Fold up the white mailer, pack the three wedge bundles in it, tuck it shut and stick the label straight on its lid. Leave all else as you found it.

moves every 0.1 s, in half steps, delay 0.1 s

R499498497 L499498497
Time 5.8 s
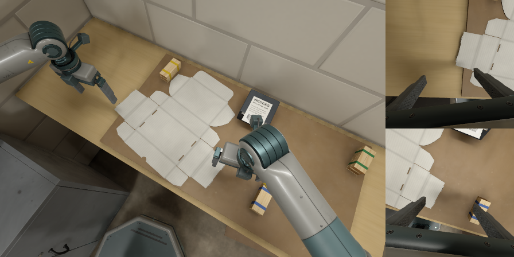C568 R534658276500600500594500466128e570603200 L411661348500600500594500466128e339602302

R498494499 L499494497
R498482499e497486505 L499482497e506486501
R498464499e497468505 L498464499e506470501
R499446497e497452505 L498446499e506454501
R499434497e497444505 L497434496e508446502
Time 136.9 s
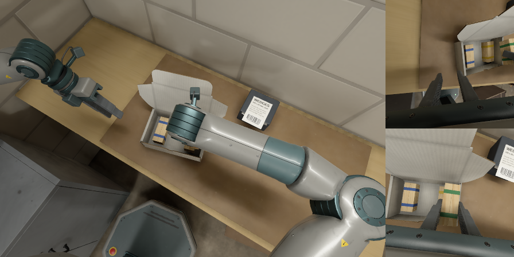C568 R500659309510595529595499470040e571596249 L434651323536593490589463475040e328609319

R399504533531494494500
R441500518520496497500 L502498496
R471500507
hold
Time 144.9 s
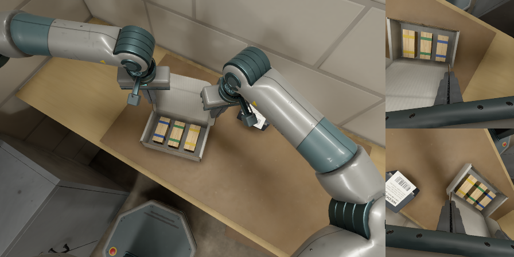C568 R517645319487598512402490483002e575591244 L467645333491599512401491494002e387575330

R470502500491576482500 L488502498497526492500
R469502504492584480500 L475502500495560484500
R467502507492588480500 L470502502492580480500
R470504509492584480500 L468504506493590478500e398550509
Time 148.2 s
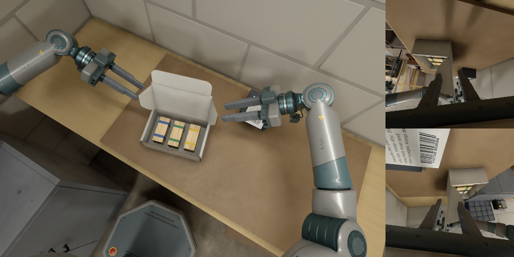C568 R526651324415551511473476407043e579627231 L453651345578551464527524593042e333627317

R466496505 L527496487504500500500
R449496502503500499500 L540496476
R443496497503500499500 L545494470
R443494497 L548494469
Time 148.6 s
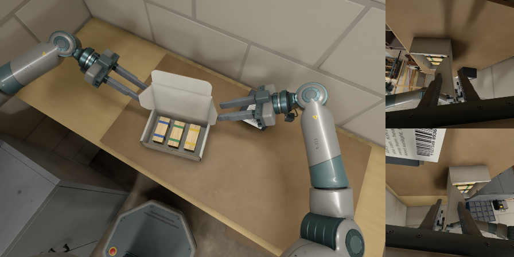C568 R520651325415552512473477406043e578628232 L458651342578552465527523594042e335627318

R444494500 L547494471
R450496505 L546496477
R453498511500500500490 L545496483500500500491
R457498513 L545498488
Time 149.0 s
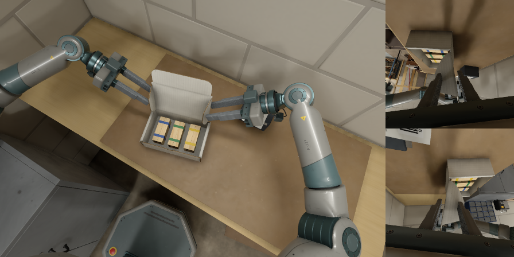C568 R513650325415552512473478406042e577629232 L465650339578552465527522594040e339628320

R459496517500500500487 L542496493500500500487
R465494520 L539494498
R471492521 L533492502
R481492515 L523494503
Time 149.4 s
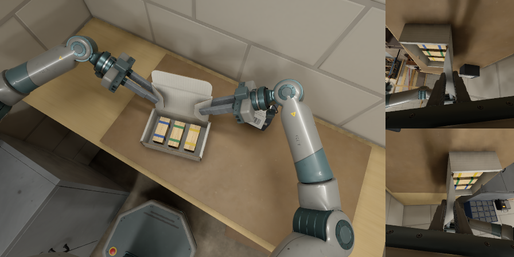C568 R506650328415552512473478406020e574629237 L472650338578552465527523594020e345628322

hold
hold
R498498499500500500486 L501496498501500498490
L501496498501500498490
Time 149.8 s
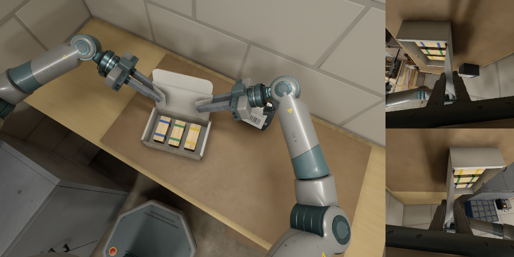C568 R505650330415552512473478406020e574629238 L474650339578552465527523594020e347628323

L501498498501500498487
hold
hold
L499498497500498500500
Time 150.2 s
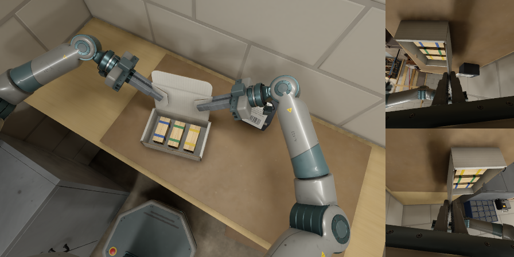C568 R505650330415552511474478406008e573629238 L474650339578551465528522593007e347628322

hold
hold
R499498497500502500510 L499498497500498500511
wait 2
L499498497500498500497
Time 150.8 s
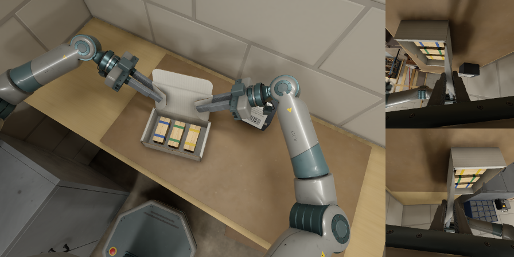C568 R505650330415552511474477406018e573629239 L474650339578551465527522594019e347628322

hold
hold
R502498496502502501510 L499498497500500500512
R508502489 L488502493
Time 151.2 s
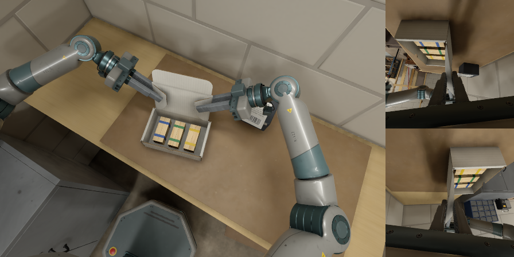C568 R505650330415552511474477406018e573629238 L474650339578551465527522594016e346628322

R517504480500500500513 L475504491500500500512
R527504474500500500500 L463504492
R532502474500500500506 L456502497502500501506
R536500478 L455500503
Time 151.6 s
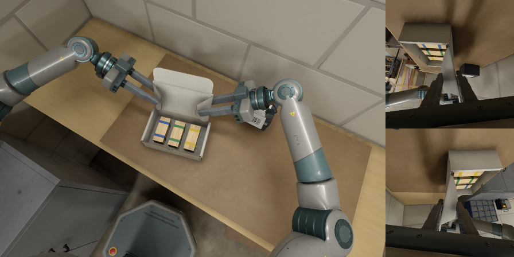C568 R508650327415552512473478406042e576630235 L470650338578551465527522594042e342628321

R541498483 L454500510
R551498484 L449500516
R560500484 L442500519
R549500488 L453498516
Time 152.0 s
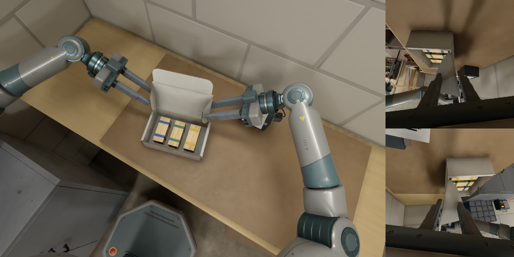C568 R515650324415551512473478406042e578629231 L462651340578552466527522594042e337628319

hold
hold
hold
hold
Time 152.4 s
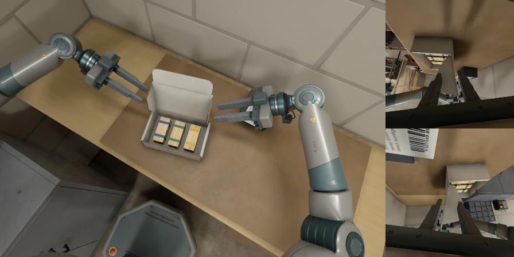C568 R520651323415551512473478406042e578629231 L458651341578552466527522594042e335628318

hold
R505472498 L489498503
R511444501 L476500512500500500497
R512404511 L460508524504504502500
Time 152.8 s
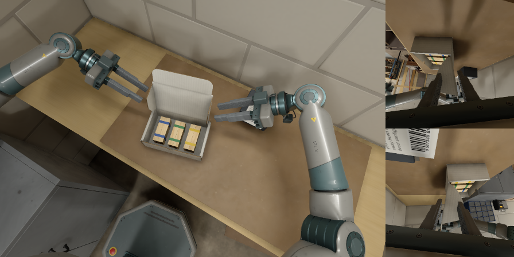C568 R521649324415551512473478406042e578628231 L457651342578552465527522594041e334628318

R507378522 L452520531507510504488
R482366543 L466540530517520507500e527496514
R454374557 L489560526524530510488e553498524
R422400565 L510574519529538513500
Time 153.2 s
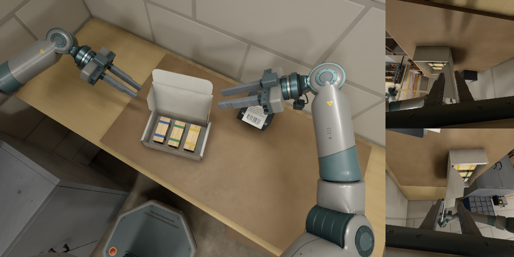C568 R521631328415552512473478406042e578620236 L451655347575555463533518593015e334627317

R398434564498500499495 L519580515531540514492
R385482550e450488564 L521578511531538514500
R385520534500500500493e458514546 L520572509531536514495
R400540517e469526529 L517560507526530511500
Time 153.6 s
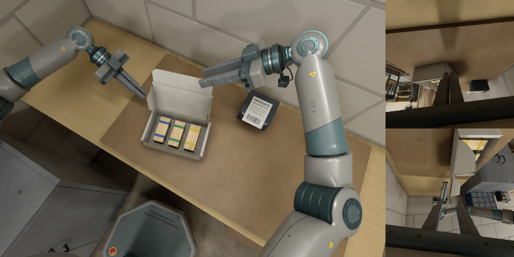C568 R505622338416552511473477406029e570612248 L454667350562567458551506586000e345628322

R423538509502500501470 L514544507520522509500
R453526503 L507526504512514507500
L504512500
hold
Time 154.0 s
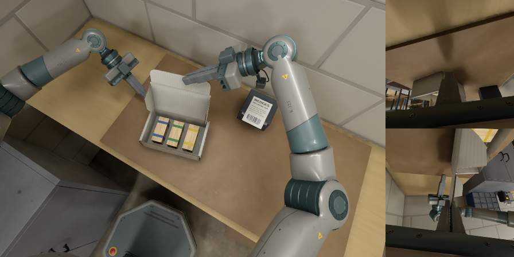C568 R494626340415552512473478406002e567615252 L456675351553574458561500579000e353628324

R493510496503500499500
R492510494518500496500
R490510485538500488500
R488512476568500479500
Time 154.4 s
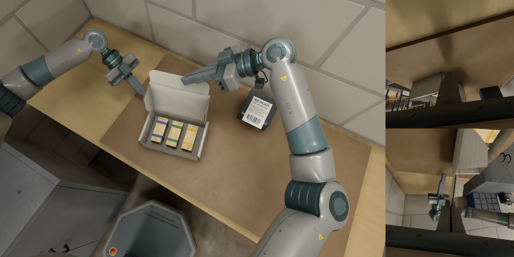C568 R493626340416552516473486405002e568616250 L456675351553574459562500579000e354628325

R486514466594500473500
R487522461615500466500
R487528459626500463500
R487534461629498462500
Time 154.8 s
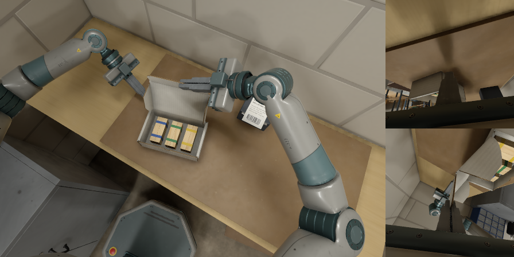C568 R492628335426548547474544414002e578626233 L456675351553574459562500579000e354628325

R487536461629496462500
R488536467623496463500
R490536472616496464500e490602404
R492532480597498470500
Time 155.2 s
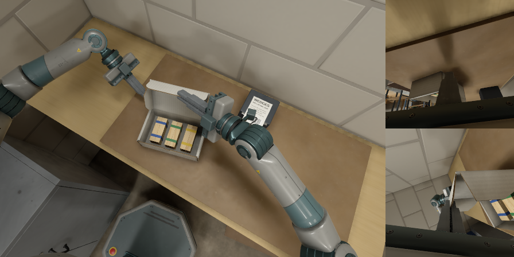C568 R490632331432523570487590457002e580639218 L456675351553574459562500579000e354628325

R496526486577498478500
hold
R501506498514500496500
R502494501477500506500e497498514
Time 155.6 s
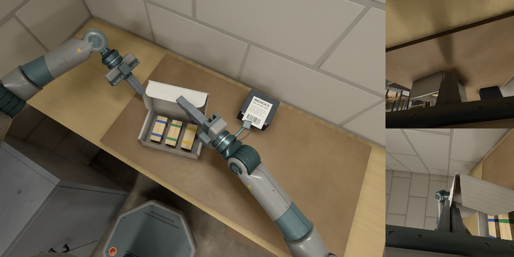C568 R489636329433502574499600496002e579648208 L456675351553574459562500579000e354628325

R503484504447500515500
R503478504427500523500
R505474512406502527500
R506472514396502531522
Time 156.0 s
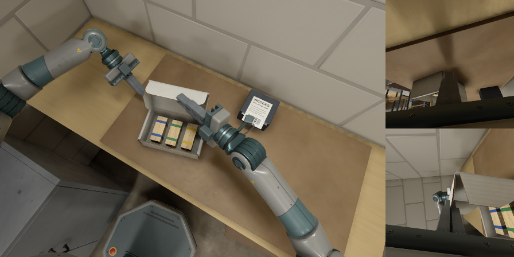C568 R490633330431520570489592463002e580643214 L456675351553574459562500579000e354628325

R504478509415502523500
R503482504450502514500
hold
R499490493495500502503
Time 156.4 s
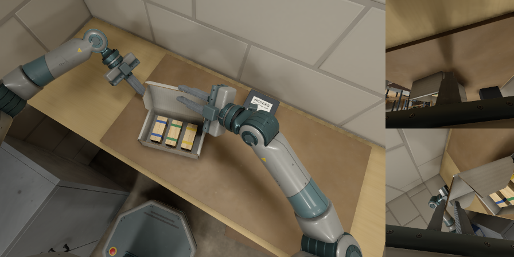C568 R490631332429538559481571432024e580634224 L456675351553574459562500579000e354628325

R497476485
R495458479496500498511
R495434488481508485500e491454552
R498418504462518469512e466424607
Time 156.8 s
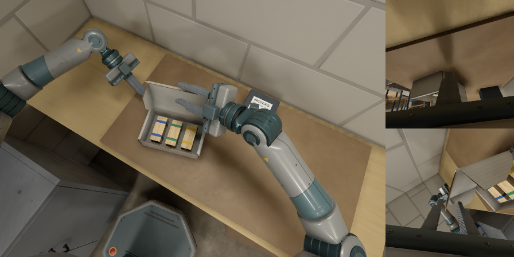C568 R490625330430541559481569430038e581631225 L456675351553574459562500579000e354628325

R503422529445526455500e439386653
R511438549436534446507e420346668
R514466559428538439500
R516496560422540434500
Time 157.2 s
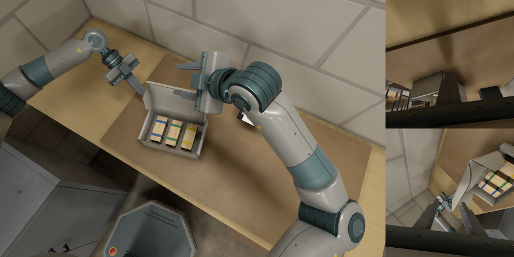C568 R491616336454574549485547413057e570610249 L456675351553574459562500579000e354628325

R516518556422538434505
R512530549427536437500e339344621
R511536540437532444500e341358595
R508540523456524459500e383396558
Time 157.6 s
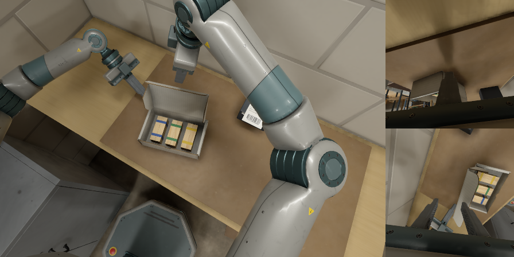C568 R492619345486597521479518404062e552590266 L456675351553574459562500579000e354628325

R508542506475516475500e434440526
R508532497
hold
hold
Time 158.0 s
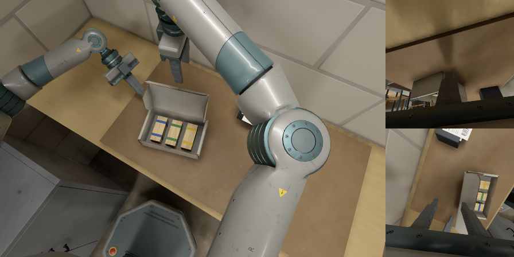C568 R493625347502600506472507404062e538577273 L456675351553574459562500579000e354628325

hold
hold
R497500494 L502498496
R484508483500498500500 L514500491
